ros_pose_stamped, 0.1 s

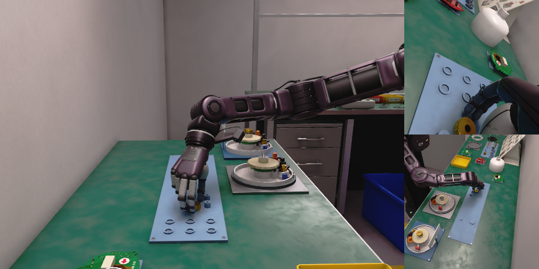R 568 -41 24, 0 0 -100, 25 97 0, 37, tips 12 14 104, 20 64 106, 5 64 105, -8 34 55, -18 33 50. Base. Camera 445 591 332, 16 -96 -24, -99 -16 -1
pose: {position: {x: 0.5678, y: -0.0415, z: 0.0237}, orientation: {x: 0.127, y: 0.992, z: 0.002, w: 0.001}}
gripper: {position: 0.0374}
thumb: {thumb_x: 0.0124, thumb_y: 0.0142, thumb_z: 0.1044}
index: {index_x: 0.0195, index_y: 0.0643, index_z: 0.1057}
middle: {middle_x: 0.0053, middle_y: 0.0642, middle_z: 0.1051}
ring: {ring_x: -0.0082, ring_y: 0.0335, ring_z: 0.0555}
little: {little_x: -0.0183, little_y: 0.0329, little_z: 0.0501}
base: {forward: 0.0000, left: 0.0000, turn_left: 0.000}

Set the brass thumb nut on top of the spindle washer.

pose: {position: {x: 0.5681, y: -0.0412, z: 0.0216}, orientation: {x: 0.127, y: 0.992, z: 0.003, w: 0.001}}
thumb: {thumb_x: 0.0125, thumb_y: 0.0145, thumb_z: 0.1045}
index: {index_x: 0.0195, index_y: 0.0635, index_z: 0.1049}
middle: {middle_x: 0.0053, middle_y: 0.0639, middle_z: 0.1046}
ring: {ring_x: -0.0082, ring_y: 0.0336, ring_z: 0.0558}
little: {little_x: -0.0179, little_y: 0.0329, little_z: 0.0494}
